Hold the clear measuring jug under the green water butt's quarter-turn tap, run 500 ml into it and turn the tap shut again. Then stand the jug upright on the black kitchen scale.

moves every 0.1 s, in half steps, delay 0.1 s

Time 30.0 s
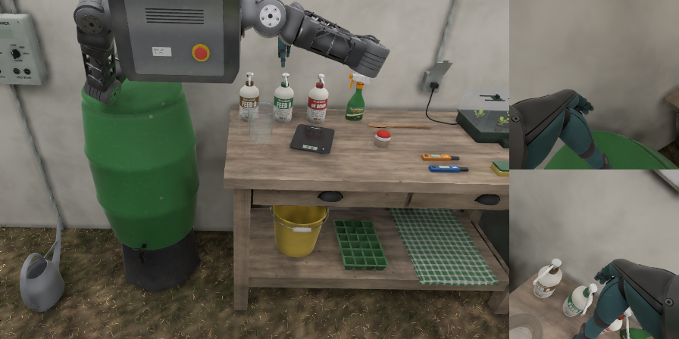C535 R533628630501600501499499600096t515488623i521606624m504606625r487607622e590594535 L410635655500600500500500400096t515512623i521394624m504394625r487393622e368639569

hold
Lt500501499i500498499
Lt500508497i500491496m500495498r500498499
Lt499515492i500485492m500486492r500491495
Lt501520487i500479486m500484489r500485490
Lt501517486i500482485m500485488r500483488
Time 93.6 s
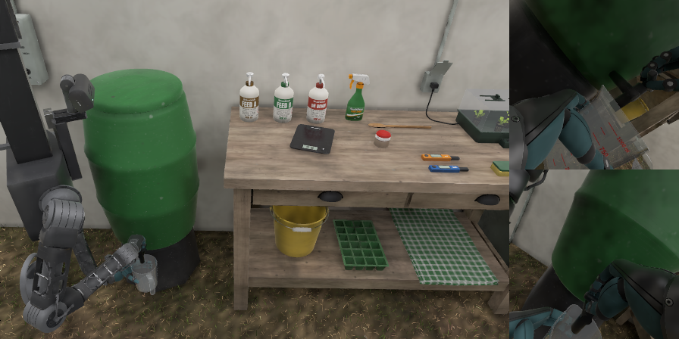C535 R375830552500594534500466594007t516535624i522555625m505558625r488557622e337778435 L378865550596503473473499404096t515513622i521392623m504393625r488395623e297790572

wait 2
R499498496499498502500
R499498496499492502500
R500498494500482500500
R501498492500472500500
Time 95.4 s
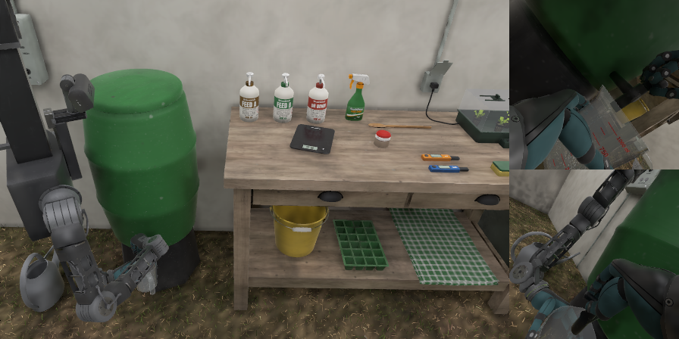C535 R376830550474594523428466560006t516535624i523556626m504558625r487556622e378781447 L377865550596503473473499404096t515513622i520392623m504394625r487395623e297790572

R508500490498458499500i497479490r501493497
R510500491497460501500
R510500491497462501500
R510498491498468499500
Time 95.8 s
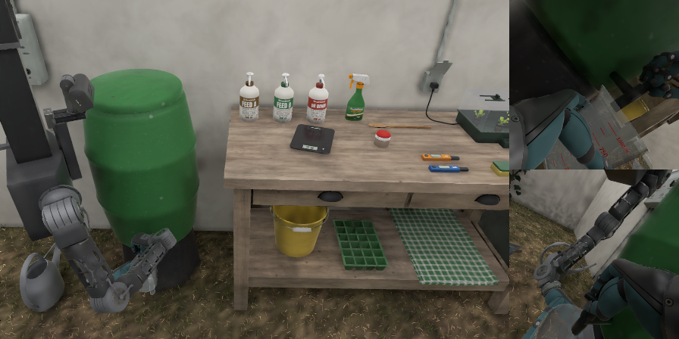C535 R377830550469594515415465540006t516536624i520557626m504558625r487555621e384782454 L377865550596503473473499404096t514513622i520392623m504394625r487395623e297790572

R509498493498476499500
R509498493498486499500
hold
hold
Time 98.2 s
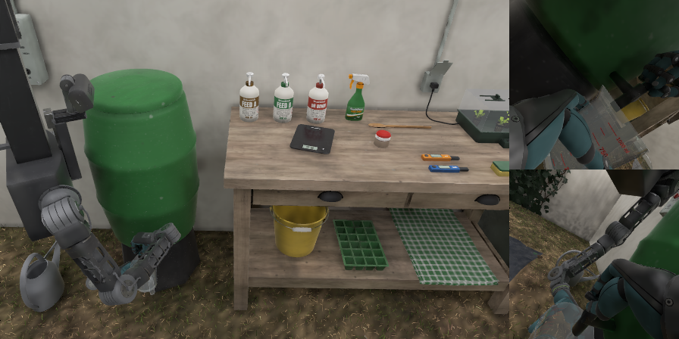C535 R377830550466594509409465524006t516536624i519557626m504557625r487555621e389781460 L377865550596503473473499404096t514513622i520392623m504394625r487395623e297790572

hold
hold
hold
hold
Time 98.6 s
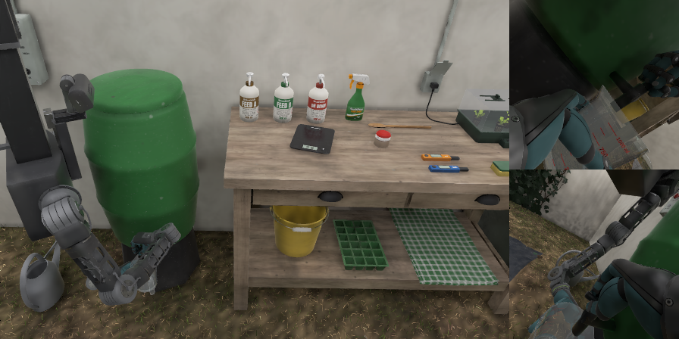C535 R377830550466594509409465524006t516536624i519557626m504557625r487555621e389781460 L377865550596503473473499404096t514513622i520392623m504394625r487395623e297790572

hold
hold
Lt500475503i499523505
hold
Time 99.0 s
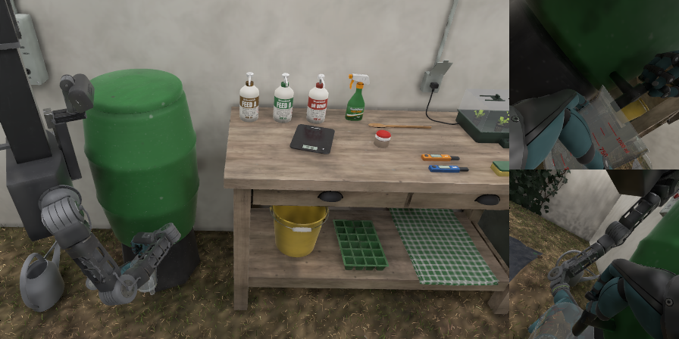C535 R377830550466594509409465524006t516536624i519557626m504557625r487555621e389781460 L377865550596503473473499404096t514513622i520392623m504394625r487395623e297790572

hold
hold
hold
hold
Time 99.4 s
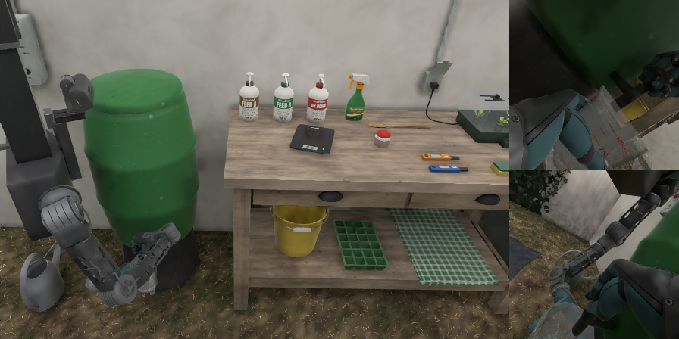C535 R377830550466594509409465524006t515536624i519557626m504557625r487555621e389781460 L377865550596503473473499404096t515514622i520392623m504394625r487395623e297790572

hold
hold
hold
hold
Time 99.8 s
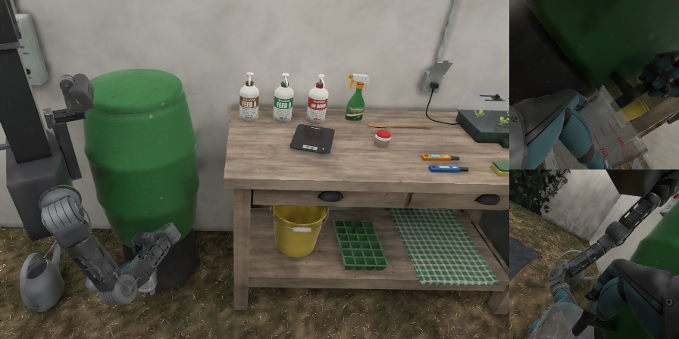C535 R377830550466594509409465524006t515536624i519557626m504557625r487555621e389781460 L377865550596503473473499404096t515514622i520392623m504394625r487395623e297790572

Rt502530486m500493497
hold
hold
hold
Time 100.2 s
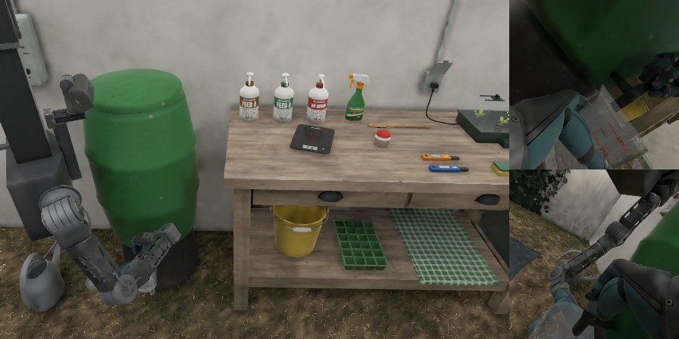C535 R377830550466594509409465524006t515536624i519557626m504558625r487555621e389781460 L377865550596503473473499404096t515514622i520392623m504394625r487395623e297790572

hold
hold
hold
hold
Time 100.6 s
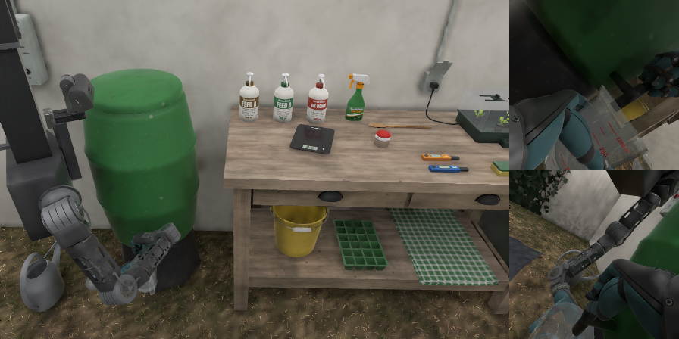C535 R377830550466594509409465524006t515536624i519557626m504558625r487555621e389781460 L377865550596503473473499404096t515514622i520392623m504394625r487395623e297790572

hold
hold
hold
hold
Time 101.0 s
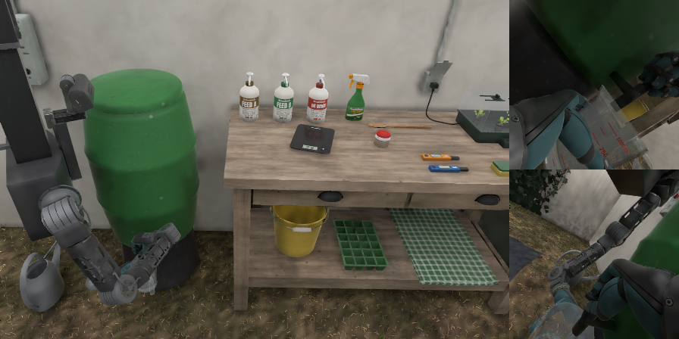C535 R377830550466594509409465524006t515536624i519557626m504558625r487555621e389781460 L377865550596503473473499404096t515514622i520392623m503394625r487395623e297790572

hold
hold
hold
hold
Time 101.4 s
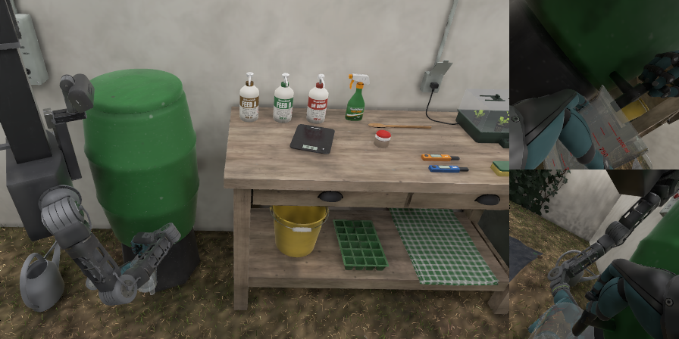C535 R377830550466594509409465524006t515536624i519557626m504558625r487555621e389781460 L377865550596503473473499404096t515514622i520392623m503394625r487395623e297790572

hold
hold
Lt498475503i501524505m501511501r501510502
Rt501529486
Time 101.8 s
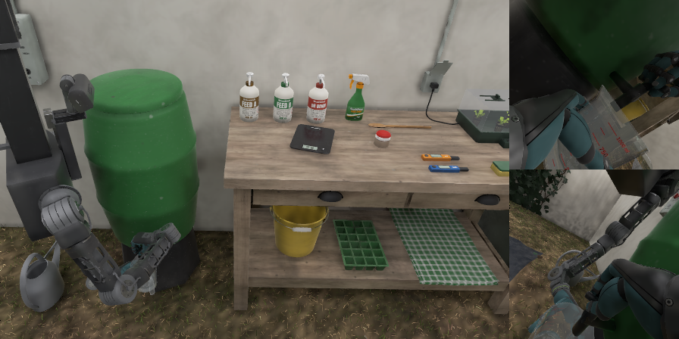C535 R377830550466594509409465524006t515536624i519557626m504558625r487555621e389781460 L377865550596503473473499404096t515514622i520392623m503394625r487395623e297790572

hold
hold
hold
hold
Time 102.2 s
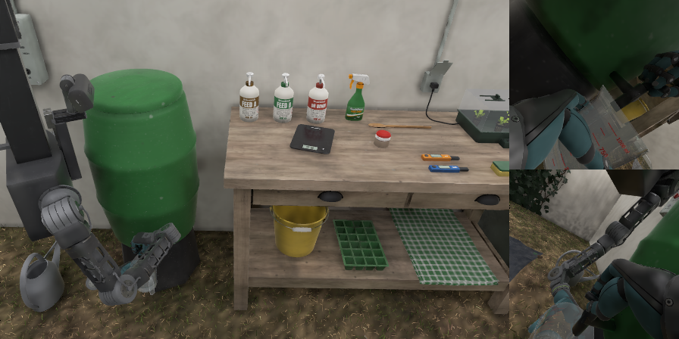C535 R377830550466594509409465524006t515536624i519557626m504558625r487555621e389781460 L377865550596503473473499404096t514514622i521393623m504394625r487395623e297790572

hold
hold
hold
hold
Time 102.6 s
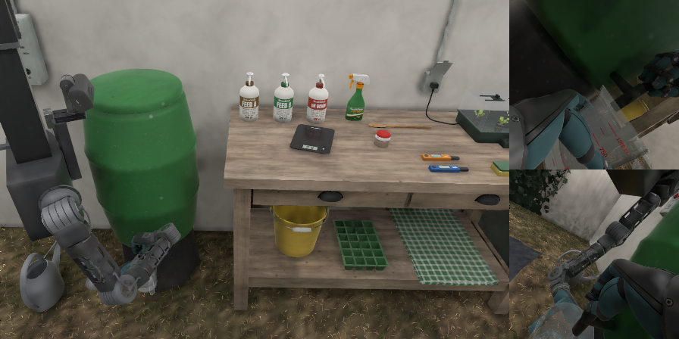C535 R377830550466594509409465524006t515536624i519557626m504558625r487555621e389781460 L377865550596503473473499404096t514514622i521393623m504394625r487395623e297790572

Lt500475503i499523505r500510502
hold
hold
hold
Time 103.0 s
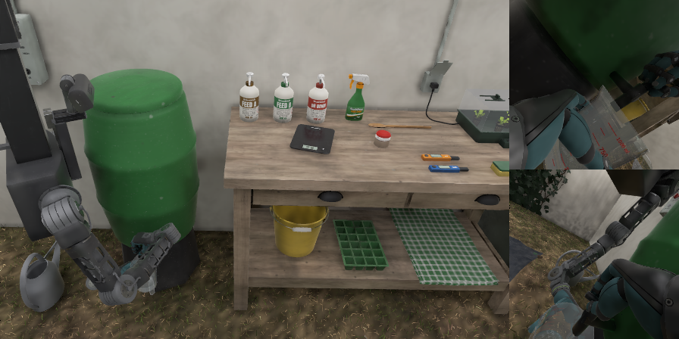C535 R377830550466594509409465524006t515536624i519557626m504558625r487555621e389781460 L377865550596503473473499404096t514514622i520393623m504394625r487395623e297790572

hold
hold
hold
hold
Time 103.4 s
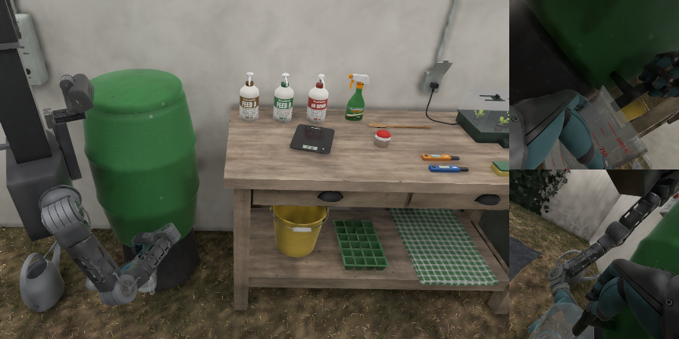C535 R377830550466594509409465524006t515536624i519557626m504558625r487555621e389781460 L377865550596503473473499404096t514514622i520393623m504394625r487395623e297790572

hold
hold
hold
hold
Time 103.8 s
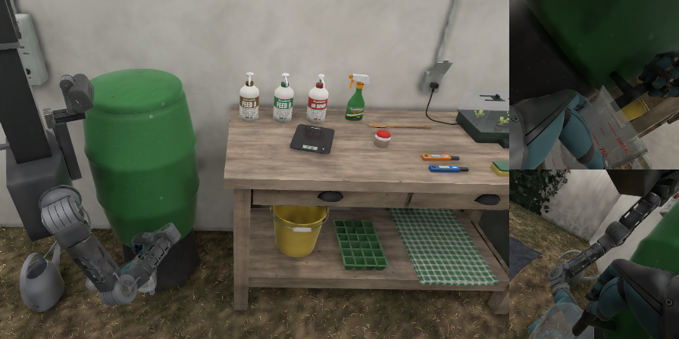C535 R377830550466594509409465524006t515536624i519557626m504558625r487555621e389781460 L377865550596503473473499404096t514514622i520393623m504394625r487395623e297790572

hold
hold
hold
hold
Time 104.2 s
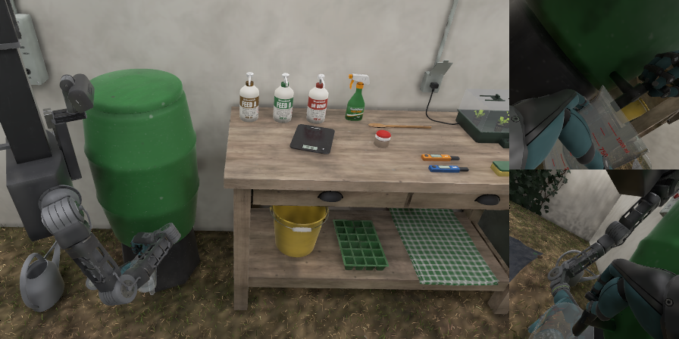C535 R377830550466594509409465524006t515536624i519557626m504558625r487555621e389781460 L377865550596503473473499404096t514514622i520393623m504394625r487395623e297790572

hold
hold
hold
hold
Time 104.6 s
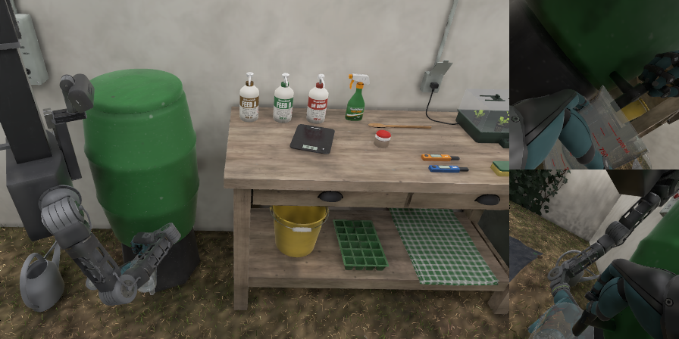C535 R377830550466594509409465524006t515536624i519557626m504558625r487555621e389781460 L377865550596503473473499404096t514514622i520393623m504394625r487395623e297790572

hold
hold
hold
hold
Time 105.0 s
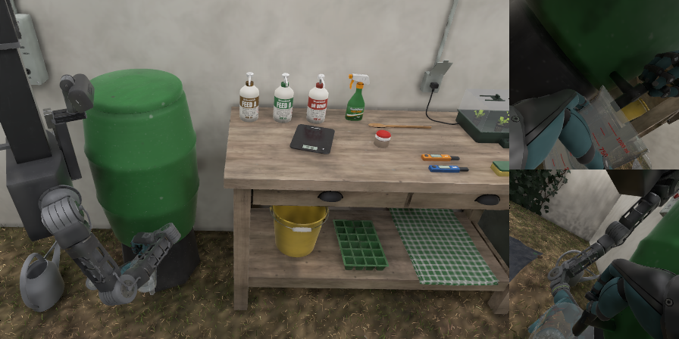C535 R377830550466594509409465524006t515536624i519557626m504558625r487555621e389781460 L377865550596503473473499404096t514514622i520393623m504394625r487395623e297790572

hold
hold
hold
hold
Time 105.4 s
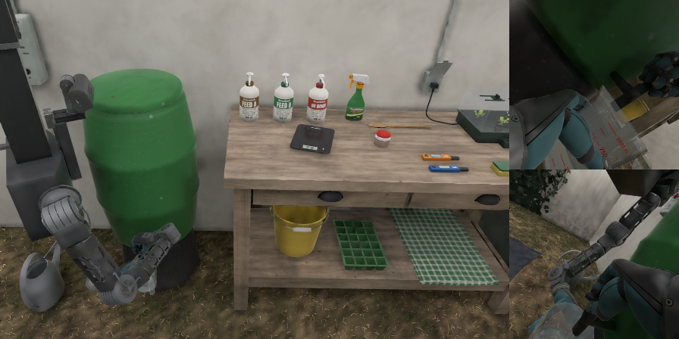C535 R377830550466594509409465524006t515536624i519557626m504558625r487555621e389781460 L377865550596503473473499404096t514514622i520393623m504394625r487395623e297790572

hold
hold
hold
hold
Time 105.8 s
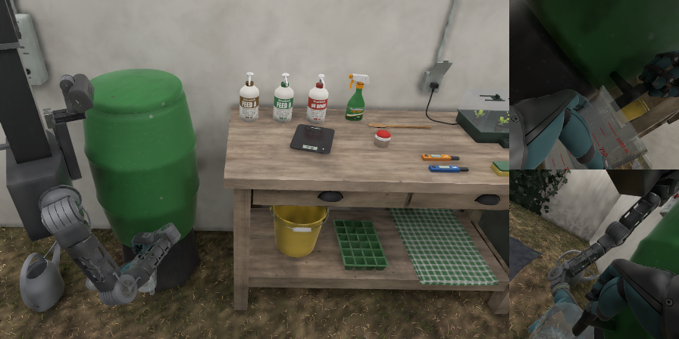C535 R377830550466594509409465524006t515536624i519557626m504558625r487555621e389781460 L377865550596503473473499404096t514514622i520393623m504394625r487395623e297790572

Lt501475503i500524505r501509502
hold
hold
hold
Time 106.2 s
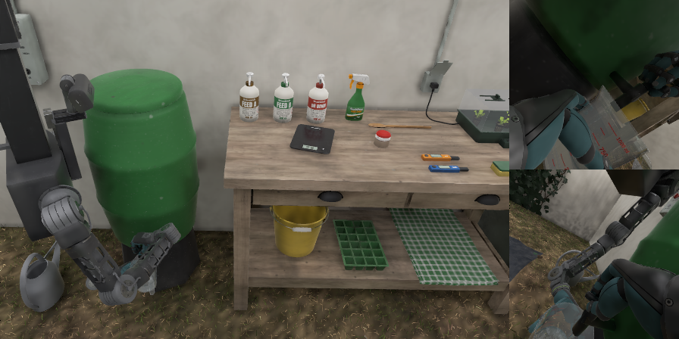C535 R377830550466594509409465524006t515536624i519557626m504558625r487555621e389781460 L377865550596503473473499404096t515514622i520393623m504394625r487395623e297790572

hold
hold
hold
hold
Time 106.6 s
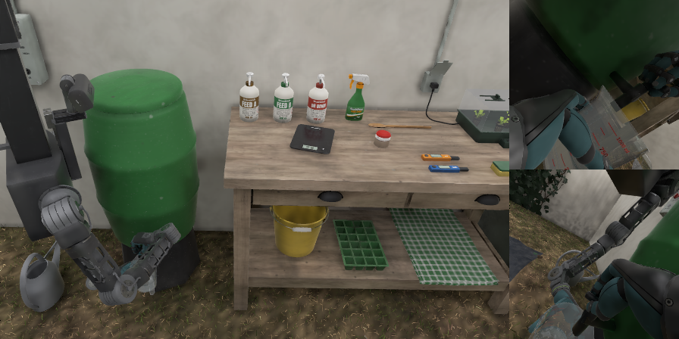C535 R377830550466594509409465524006t515536624i519557626m504558625r487555621e389781460 L377865550596503473473499404096t515514622i520393623m504394625r487395623e297790572

Rt502528487i500478489m500493497r501494497
hold
hold
Rt502529487i498481491m500494497
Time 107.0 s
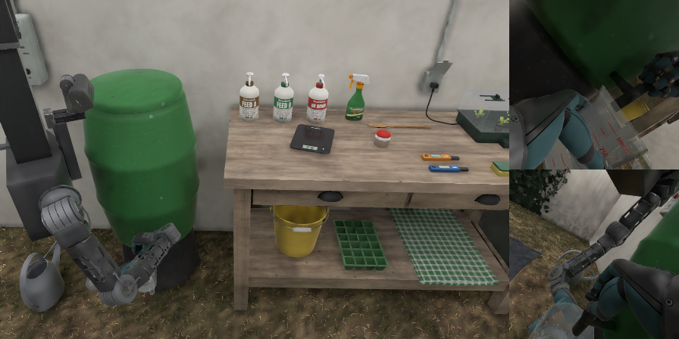C535 R377830550466594509409465524006t515535624i521556625m503558625r487555622e389781460 L377865550596503473473499404096t515514622i520393623m504394625r487395623e297790572

hold
Ri496484493
Rt504530487i493490496r501492496
Ri493488495
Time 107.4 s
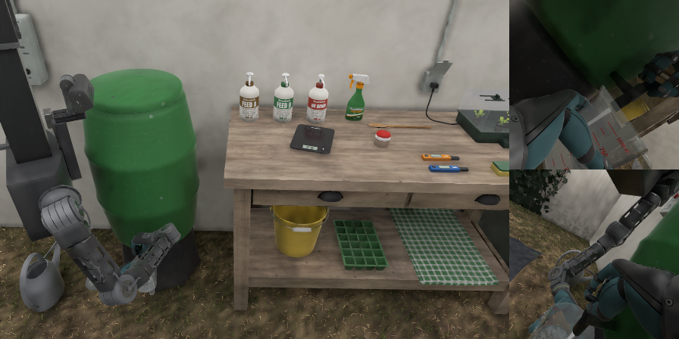C535 R377830549466594509409465524006t513535624i527554625m503558625r487557622e389781460 L377865550596503473473499404096t515514622i520393623m504394625r487395623e297790572

Rt506529487i496483492
Ri497480491
hold
hold
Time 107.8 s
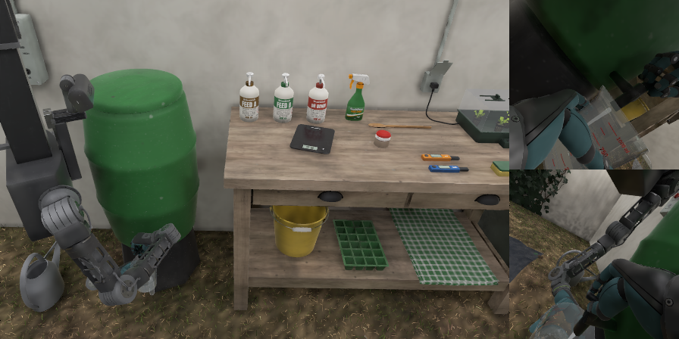C535 R377831549466594508409465524006t513536624i523556626m503558625r487556621e389781460 L377865549596503473473499404096t515514622i520393623m504394625r487395623e297790572

hold
hold
hold
hold
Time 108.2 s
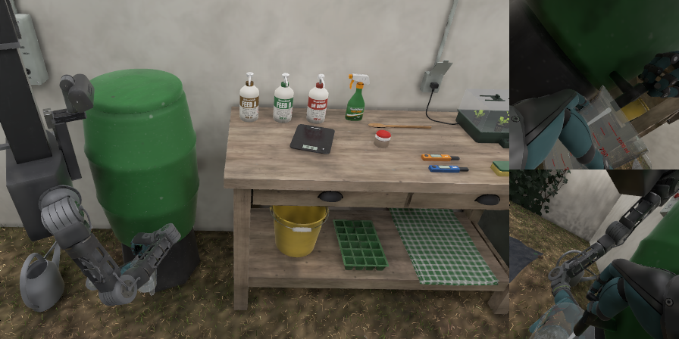C535 R377831549466594508409465524006t513536624i523556626m503558625r487556621e389781460 L377865549596503473473499404096t515514622i520393623m504394625r487395623e297790572

Rt507528487i497479490r501493497
Lt499475503i500525505r502509502
hold
hold
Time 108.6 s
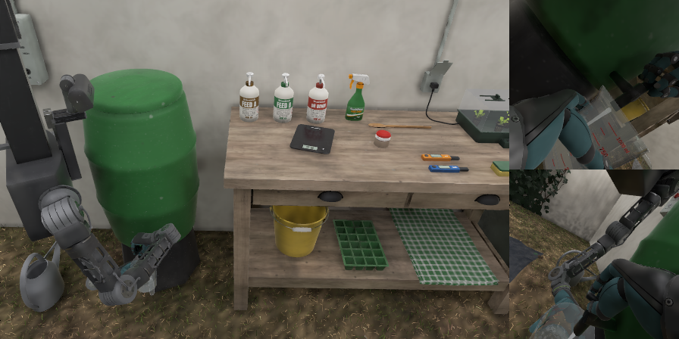C535 R377831549466594508409465524006t514536624i522556626m503558625r487556621e389781460 L377865549596503473473499404096t515514622i520393623m504394625r487395623e297790572

hold
hold
hold
R508496496501504498500
